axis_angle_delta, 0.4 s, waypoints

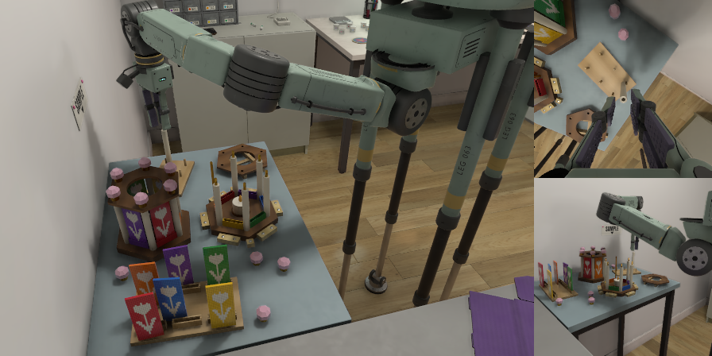R 574 -434 149, -1 0 -100, 6 -100 0, 24. Base. Camera 958 420 617, -53 -61 -59, -76 66 -1

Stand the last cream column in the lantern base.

position: -0.2 0.1 -4.9; rotation: 0.10 -1.00 0.00 0.7
base: 0.0 0.0 0.0
